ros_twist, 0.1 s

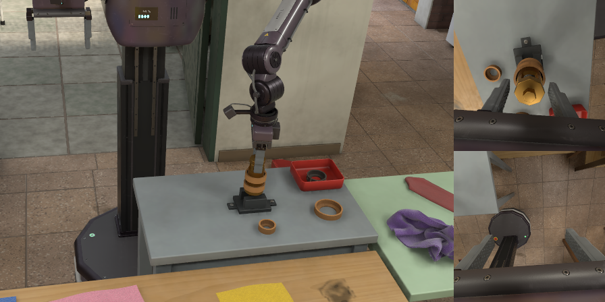R 448 -284 439, 0 0 -100, 0 -100 0, 110. L 559 193 144, 0 0 -100, -97 25 0, 59. Base. Camera 1930 -336 1094, -80 26 -53, 26 96 8

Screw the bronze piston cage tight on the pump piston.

right_twist: {linear: {x: 0.000, y: 0.000, z: 0.000}, angular: {x: 0.00, y: 0.00, z: 0.00}}
right_gripper: {position: 0.110}
left_twist: {linear: {x: 0.001, y: 0.001, z: 0.171}, angular: {x: 0.00, y: 0.00, z: 0.00}}
left_gripper: {position: 0.059}
cmd_vel: {linear: {x: 0.000, y: 0.000}, angular: {z: 0.00}}
